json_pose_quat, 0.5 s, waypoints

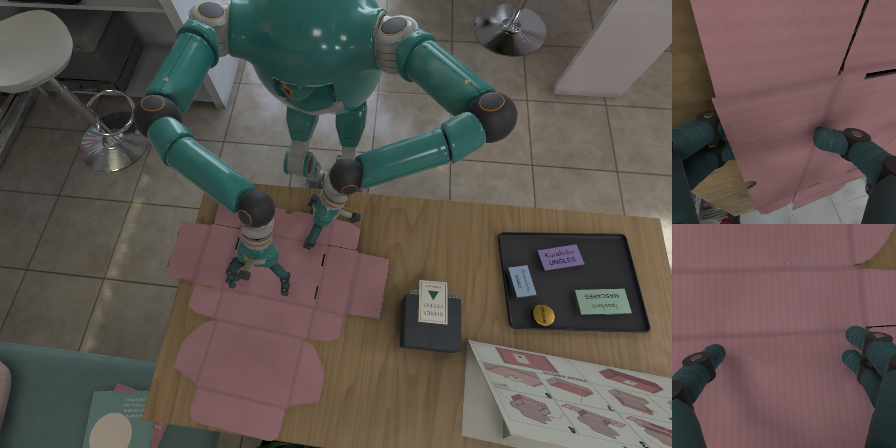R 687 -8 39, 46 -9 -88, -4 -100 7, 105, tips 0 -61 145, 12 61 147, -12 60 147. L 527 82 13, 23 -38 -90, 96 -3 27, 45, tips 0 32 129, 12 -30 130, -12 -31 131. Base. Camera 832 247 891, -35 -11 -93, -17 98 -5
{"right": {"position": [0.687, -0.008, 0.039], "rotation": [0.041, 0.970, -0.013, 0.238], "gripper": 0.105, "thumb": [0.000, -0.061, 0.145], "index": [0.012, 0.061, 0.147], "middle": [-0.012, 0.060, 0.147]}, "left": {"position": [0.527, 0.082, 0.013], "rotation": [0.225, 0.718, 0.658, -0.043], "gripper": 0.045, "thumb": [0.000, 0.032, 0.129], "index": [0.012, -0.030, 0.130], "middle": [-0.012, -0.031, 0.131]}, "base": [0.000, 0.000, 0.000]}

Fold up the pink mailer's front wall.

{"right": {"position": [0.672, -0.012, 0.009], "rotation": [0.046, 0.970, -0.015, 0.237], "thumb": [0.000, -0.062, 0.145], "middle": [-0.012, 0.060, 0.146]}, "left": {"position": [0.529, 0.082, 0.011], "rotation": [0.226, 0.715, 0.660, -0.045], "gripper": 0.044, "thumb": [0.000, 0.031, 0.130], "index": [0.012, -0.032, 0.132], "middle": [-0.012, -0.028, 0.131]}}
